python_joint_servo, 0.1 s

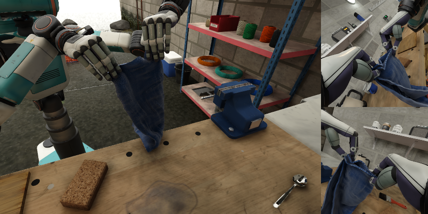R joints 83 26 -52 123 11 -100 78, 599 -40 389, 68 19 -71, 73 -29 62, 0, tips 16 39 123, 20 54 121, 4 52 124, -12 48 120, -28 50 106. L joints 93 27 -42 69 107 -74 -48, 655 46 414, 26 -46 -85, -4 87 -49, 0, tips 18 -40 123, 22 -54 121, 3 -47 123, -13 -47 119, -28 -50 106. Torso joints 275. Camera 914 -319 566, -44 69 -58, 84 55 2
right.servo_j([1.440, 0.455, -0.916, 2.150, 0.189, -1.746, 1.354])
right.gripper.move(0.000)
right.move_thumb(0.016, 0.039, 0.123)
right.move_index(0.020, 0.054, 0.121)
right.move_middle(0.004, 0.052, 0.124)
right.move_ring(-0.012, 0.048, 0.120)
right.move_little(-0.028, 0.050, 0.106)
left.servo_j([1.618, 0.470, -0.734, 1.198, 1.863, -1.298, -0.836])
left.gripper.move(0.000)
left.move_thumb(0.018, -0.040, 0.123)
left.move_index(0.022, -0.054, 0.121)
left.move_middle(0.003, -0.047, 0.123)
left.move_ring(-0.013, -0.047, 0.119)
left.move_little(-0.028, -0.050, 0.106)
torso.move(0.275)

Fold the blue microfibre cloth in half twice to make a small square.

right.servo_j([1.510, 0.431, -0.933, 2.138, 0.242, -1.803, 1.261])
right.move_thumb(0.022, 0.078, 0.098)
right.move_index(0.020, 0.031, 0.111)
right.move_middle(0.005, 0.039, 0.117)
left.servo_j([1.635, 0.461, -0.722, 1.153, 1.902, -1.373, -0.900])
left.move_thumb(0.021, -0.079, 0.098)
left.move_index(0.018, -0.030, 0.109)
left.move_middle(0.006, -0.035, 0.116)
left.move_ring(-0.013, -0.048, 0.119)
left.move_little(-0.028, -0.049, 0.107)
